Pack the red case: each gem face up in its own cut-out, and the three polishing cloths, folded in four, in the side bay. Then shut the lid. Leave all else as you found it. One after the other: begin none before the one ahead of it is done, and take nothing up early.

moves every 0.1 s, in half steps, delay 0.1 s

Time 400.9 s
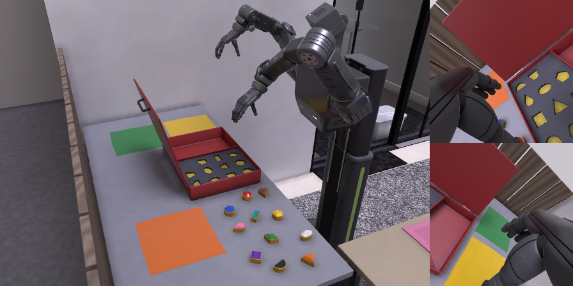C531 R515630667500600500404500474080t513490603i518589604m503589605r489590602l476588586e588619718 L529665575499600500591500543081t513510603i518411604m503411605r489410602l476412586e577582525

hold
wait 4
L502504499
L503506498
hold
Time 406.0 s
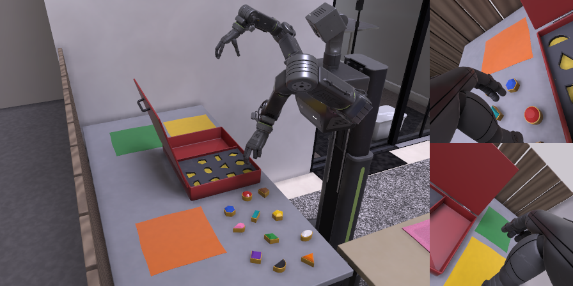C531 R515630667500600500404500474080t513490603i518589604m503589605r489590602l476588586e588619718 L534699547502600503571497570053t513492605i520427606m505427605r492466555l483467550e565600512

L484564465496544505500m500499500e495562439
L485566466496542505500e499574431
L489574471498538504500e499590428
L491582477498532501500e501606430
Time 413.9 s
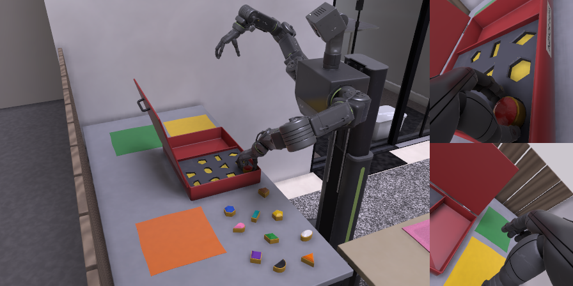C531 R515630667500600500404500474080t513490603i518589604m503589605r489590602l476588586e588619718 L532723571500600500588500452035t513485604i520437605m506438605r491465547l482465543e562641495

hold
hold
Lt501485497i499507499
Lt500493499i499503499m500503499
Lt500501500i500499500m500500501
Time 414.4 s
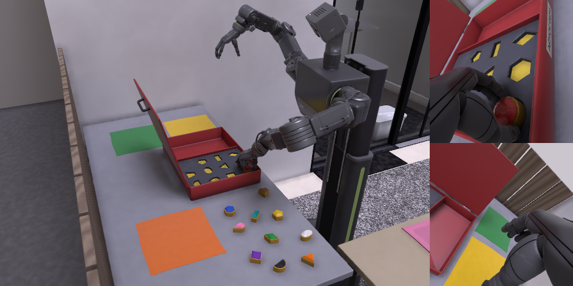C531 R515630667500600500404500474080t513490603i518589604m503589605r489590602l476588586e588619718 L532723570500600500588500452035t512485604i520437605m506438605r491464547l482465543e562641495

Lm500499500
Lt500501500i500499500m500499500
Lt500501500i500498500m500498500
Lt500503500i500497500m500497500
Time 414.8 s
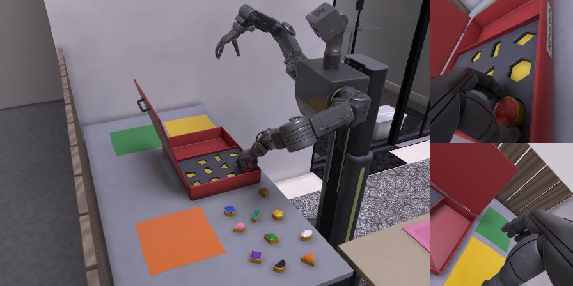C531 R515629667500600500404500474080t513490603i518589604m503589605r489590602l476588586e588619718 L532723570500600500588500452039t512488604i520435605m506436605r491464547l482465543e563641495

Lt500503500i500497500m500497500
hold
Lm500498500r500500501l500500501
Li500499500
Lr500500501
Lr500500501l500500501
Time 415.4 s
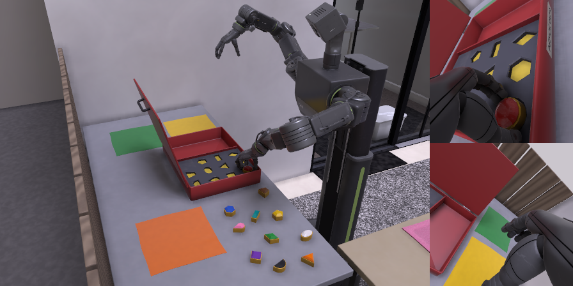C531 R515629667500600500404500474080t513490603i518589604m503589605r489590602l476588586e588619718 L532723570500600500588500452046t512491604i521432605m506432605r492465549l481465544e562641495

Lr500501501
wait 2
L500480497l501501500
L497456490
L489432468r500500502l501501502
L481422444500502500500r500500503l501502502
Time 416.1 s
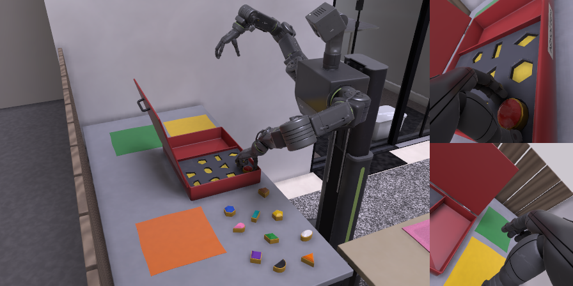C531 R515630667500600500404500474080t513490603i518589604m503589605r489590602l476588586e588619718 L532720570500600500588500452046t512491604i521432605m506432605r492465549l482466545e564637493

L470432418498506501500t500499500r500500503l500502502e564432445
L464446400500510500500t500502500i499497500m500497500r500500503l500501502e579458435
L457468388500514500500t500503500i499496500m499496500e585488430
L454486380500518500500r500500502e581506435
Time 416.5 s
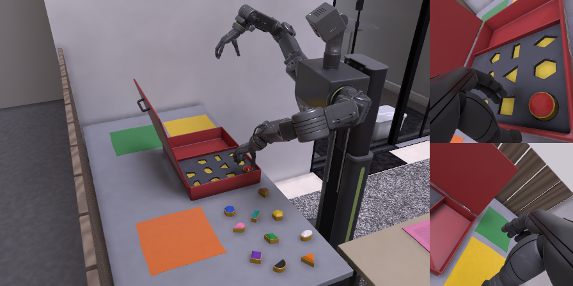C531 R516629667500600500404500474080t513490603i518589604m503589605r489590602l476588586e588619718 L527709558500600500586500449049t512491604i520430605m506430605r492465553l482468547e575629484

L451506377501520502500m500498500l500500501e569516449
L451518377500522503500e560528456
L451532377500520503500r500501501l500500501e547544466
L454542380500520503500e535554474
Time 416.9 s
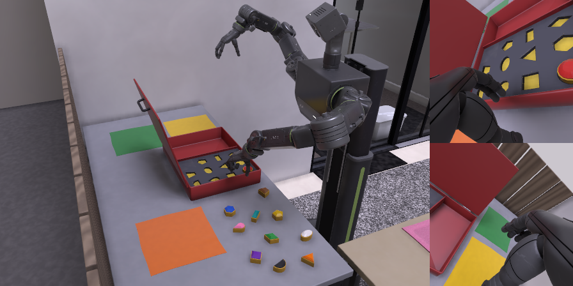C531 R516629667500600500404500474080t513490603i518589604m503589605r489590602l476588586e588619718 L520709540500600500580500440053t512493604i520428605m505428605r492465555l482468549e584632477

L459556386498518501500l501499501
L461566397498516501500
L471570420l500499501
L480570443
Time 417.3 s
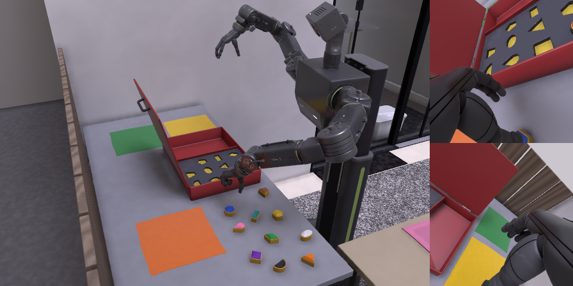C531 R516629666500600500404500474080t513490603i518589604m503589605r489590602l476588586e588619718 L514716524500600500575500434053t512493604i520428605m506428605r492466555l482467550e587639475

L489552468
L495532484
hold
L502508499
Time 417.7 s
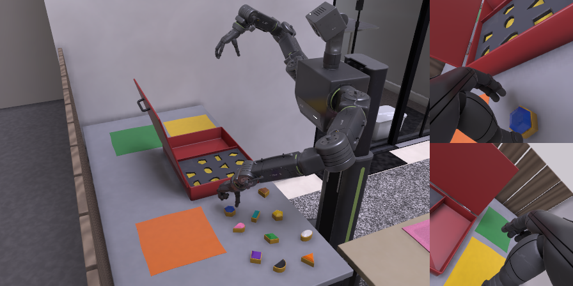C531 R515629666500600500404500474080t513490603i518589604m503589605r489590602l476588586e588619718 L511724517500600500573500432053t512493604i520428605m506428605r492466555l482467550e586646475

hold
hold
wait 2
L503526500503500500500
L503548500
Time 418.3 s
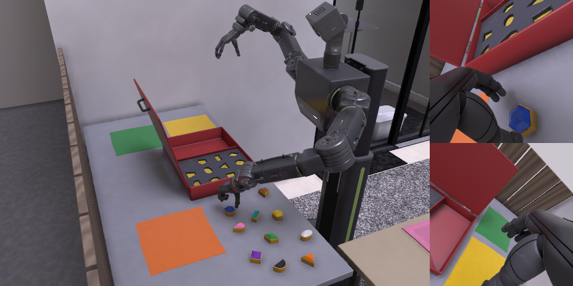C531 R516629667500600500404500474080t513490603i518589604m503589605r489590602l476588586e588619718 L511725517500600499573500432053t512493604i520428605m506428605r492466555l482467550e586646475

L503562500
L503558500
L500542500
hold
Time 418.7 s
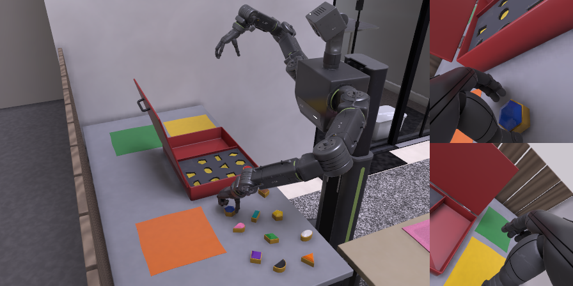C531 R515629666500600500404500474080t513490603i518589604m503589605r489590602l476588586e588619718 L511732517500600501573501432053t512493604i520428605m506428605r492466555l482467550e585652476

hold
L503506500
hold
Lt500495500i500505500m500505500
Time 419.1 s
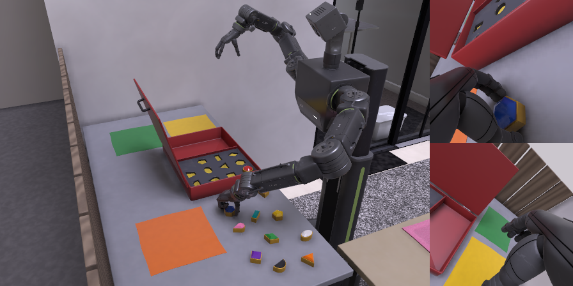C531 R516629667500600500404500474080t513490603i518589604m503589605r489590602l476588586e588619718 L511734517500600501573501432053t512493604i520428605m506428605r492466555l482467550e585652477

hold
Lt500495500i500505500m500505500
Lt500496500i500505500m500505500
Lt500496500i500505500m500505500
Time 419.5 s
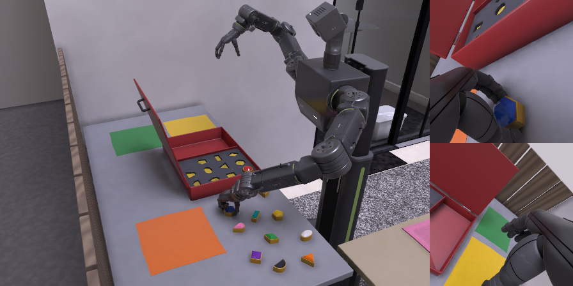C531 R516629667500600500404500474080t513490603i518589604m503589605r489590602l476588586e588619718 L511734517500600501573501432041t512488604i520434605m505434605r492466555l482467550e585652477

Lt500496500i500505500m500505500
Lt500501500i500505500m500505500
Lt500497500i500501500m500502500
Lt501490499i500502500m500503499r500500498l500500498
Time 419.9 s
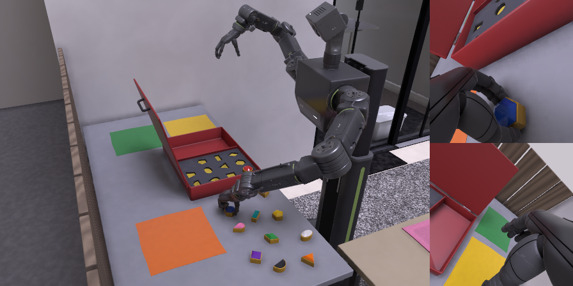C531 R516629667500600500404500474080t513490603i518589604m503589605r489590602l476588586e588619718 L511734517500600501573501432038t512488605i520438605m506438606r492466555l482467550e585652477

Lt501483497i500504499m500505498l501500498
Lt501484497i500506499r500500497l501500498
Lt501484497i499509498m499509497l501500498
Lr500500498
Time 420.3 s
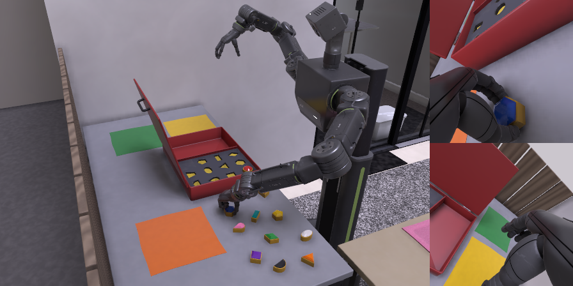C531 R515629667500600500404500474080t513490603i518589604m503589605r489590602l476588586e588619718 L511734517500600501573501432035t513485604i520437605m506437605r492466552l483467548e585652477

Lr500500498l500500498
Lr500500498l500500498
hold
Lr500500498l500500498
L501490502e499486498
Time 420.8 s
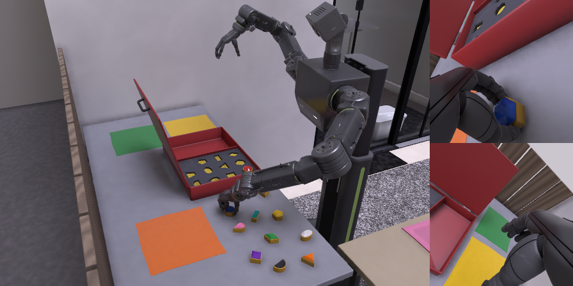C531 R515629667500600500404500474080t513490603i518589604m503589605r489590602l476588586e588619718 L511734517500600501573501432035t513485604i520438605m505438605r492467550l482467545e585652477

L502468503e501470494
L504440512m500508498r500499499l500499499
L506414525
L512402546
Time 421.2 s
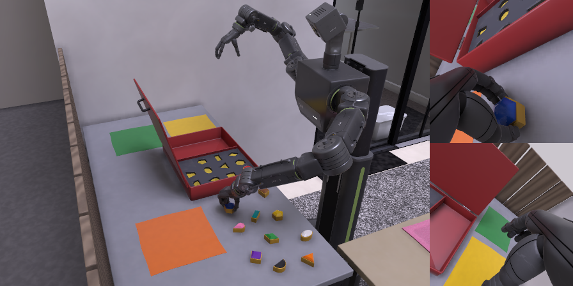C531 R515630667500600500404500474080t513490603i518589604m503589605r489590602l476588586e588619718 L511727519499600501573501432035t513485604i520438605m505438605r492466548l482466543e586647476

L515400568
L520410587499498498500r500499499l500499499
L524426604e479446515
L525442615499496498500e471464519
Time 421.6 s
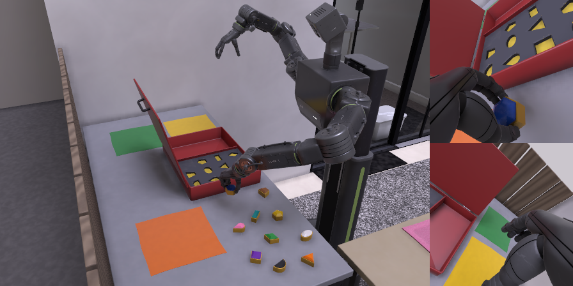C531 R516629667500600500404500474080t513490603i518589604m503589605r489590602l476588586e588619718 L513712530500600500574500433035t513485604i520438605m505438605r492465547l482465543e585637476

L527458621e462476526
L526470627500496500500r499499500
L529484630503496500500
L530496632503494500500
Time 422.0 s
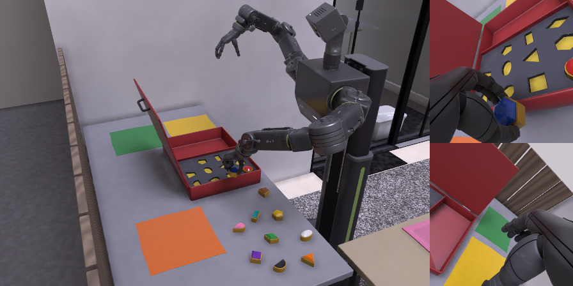C531 R516629667500600500404500474080t513490603i518589604m503589605r489590602l476588586e588619718 L517706549500600499575499434035t513485604i520438605m505438605r491464547l482465542e578634481

L530504632
L530516632500496500500
L529526630500496500500e425538570
L528538626e428548578
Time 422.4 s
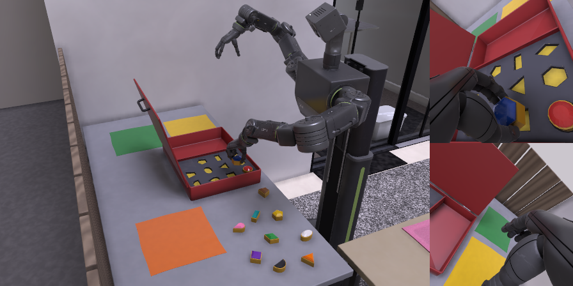C531 R516629667500600500404500474080t513490603i518589604m503589605r489590602l476588586e588619718 L521707566501600499576499435035t513485604i520438605m505438605r491464547l482465542e570637486

L526552620e433558581
L523562602e447568574
L519568576e464566559
L514560547e480554540
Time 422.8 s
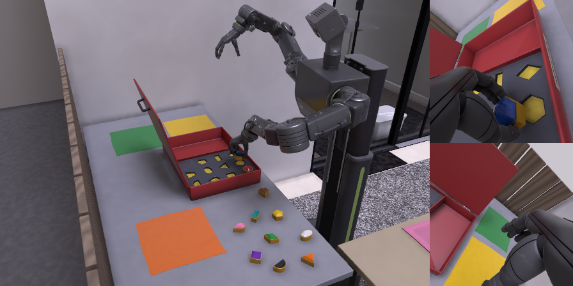C531 R515630667500600500404500474080t513490603i518589604m503589605r489590602l476588586e588620718 L525716585501600499577499436035t513485604i520438605m505438605r491464547l482465542e558648501

L509540523e491534522
Le497518510
hold
hold
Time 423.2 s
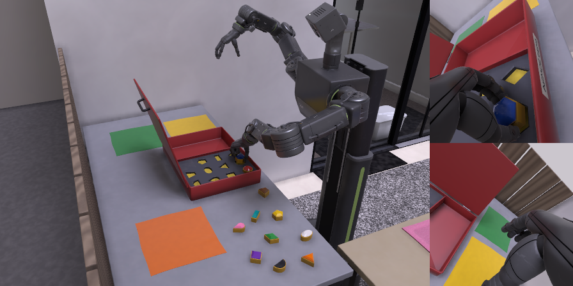C531 R515630667500600500404500474080t513490603i518589604m503589605r489590602l476588586e588620718 L526721588501600500577499436035t513485604i520438605m505438605r491464547l482465542e557652504

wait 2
Lt500484497
L502500499
L500498497
hold
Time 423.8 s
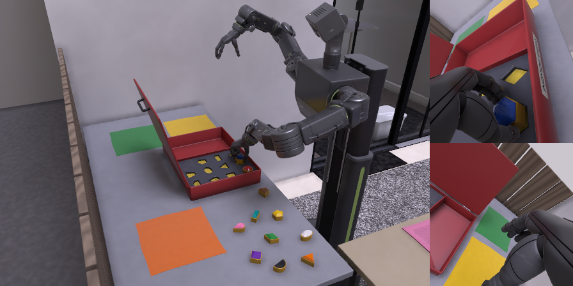C531 R515630667500600500404500474080t513490603i518589604m503589605r489590602l476588586e588620718 L526721588500600500577499436035t512485604i520438605m505438605r491464547l482465542e557652503

hold
hold
hold
L503502500500498500500
L503506500500496500500
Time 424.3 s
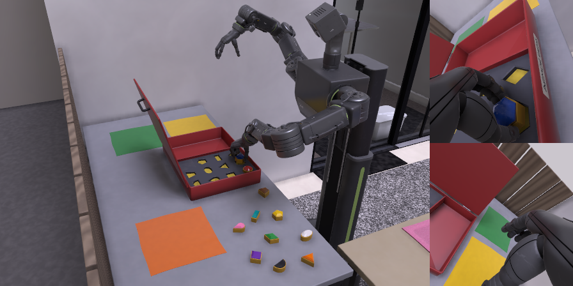C531 R515630667500600500404500474080t513490603i518589604m503589605r489590602l476588586e588620718 L525720588500600500577499436035t512485604i520438605m505437605r491464547l482465542e557652503

L503508500
L503510500
L503510500
L504512499
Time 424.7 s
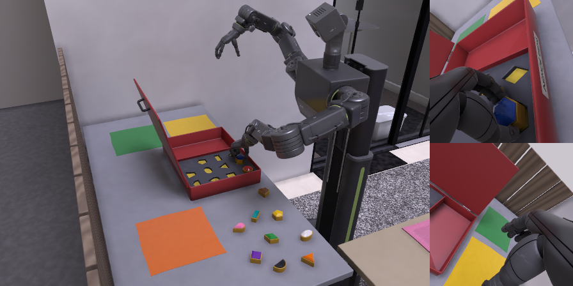C531 R515630667500600500404500474080t513490603i518589604m503589605r489590602l476588586e588620718 L525721588501600500578499438035t512485604i520438605m505437605r491464547l482465542e557653504

L503512498
L502512499
L502510499
hold
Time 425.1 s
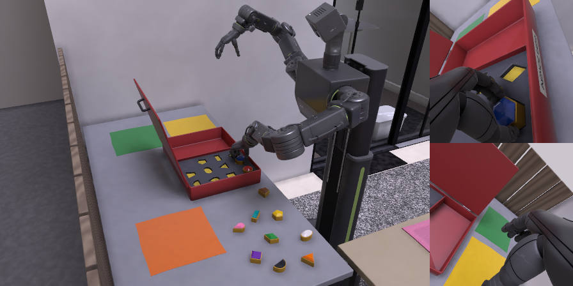C531 R515630667500600500404500474080t513490603i518589604m503589605r489590602l476588586e588620718 L526723588501600500578499438035t512485604i520438605m505437605r491464547l482465542e557654504

hold
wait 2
Lt501492499i500504499m500504499
Lt500501500i500501500m500501500
Li500499500m500499500
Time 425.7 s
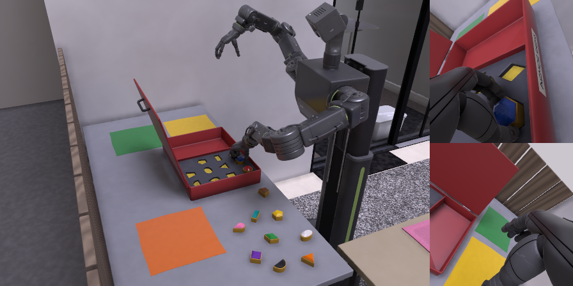C531 R515630667500600500404500474080t513490603i518589604m503589605r489590602l476588586e588620718 L526723588501600500578499438036t512486605i520438605m505437605r491464547l482465542e557654504

Lt500501500i500498500m500498500
Lt500501500i500497500m500497500
Lt500502500i500497500m500497500
Lt500503500m500496500
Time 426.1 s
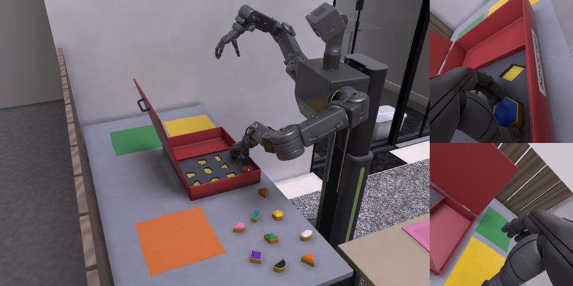C531 R515630667500600500404500474080t513490603i518589604m503589605r489590602l476588586e588620718 L526723588501600500578499438040t512488605i520435605m505435605r491464547l482465542e557654504

Lt500502500r500500501l500500501
Lt501500500i500499500m500499500l500501503
Lr500502505l501502505
Lr500501503l500501503
